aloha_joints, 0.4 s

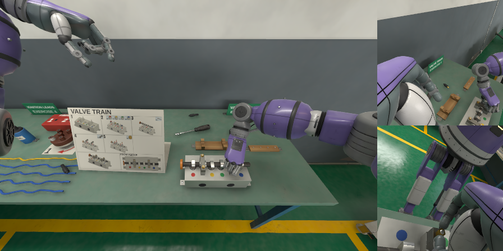R joints 93 41 -101 85 120 -89 -119, 375 -176 108, -4 2 -100, -92 38 5, 4, tips 17 34 106, 18 61 108, 6 44 74, -10 40 66. L joints 90 41 -20 73 102 -111 13, 462 224 488, -41 -49 -77, -77 64 0, 25, tips 15 -19 125, 15 -75 125, 6 -43 74, -10 -40 66. Torso joints 513. Base. Head 0 42. Camera 117 0 575, 74 0 -67, 0 -100 0
[1.579, 0.710, -0.345, 1.269, 1.785, -1.932, 0.228, 0.26, 0.015, -0.019, 0.125, 0.015, -0.075, 0.125, 0.006, -0.043, 0.074, -0.010, -0.040, 0.066, 1.623, 0.724, -1.768, 1.481, 2.087, -1.553, -2.077, 0.04, 0.017, 0.034, 0.106, 0.018, 0.061, 0.108, 0.006, 0.044, 0.074, -0.010, 0.040, 0.066, 0.513, 0.000, 0.000, 0.000, -0.001, 0.739]

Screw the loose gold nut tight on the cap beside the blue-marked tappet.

[1.580, 0.709, -0.346, 1.269, 1.785, -1.932, 0.228, 0.26, 0.015, -0.019, 0.125, 0.015, -0.075, 0.125, 0.006, -0.043, 0.075, -0.010, -0.040, 0.066, 1.617, 0.737, -1.760, 1.486, 2.096, -1.536, -2.047, 0.00, 0.017, 0.037, 0.106, 0.019, 0.058, 0.107, 0.006, 0.044, 0.074, -0.010, 0.040, 0.066, 0.513, 0.000, 0.000, 0.000, -0.002, 0.738]
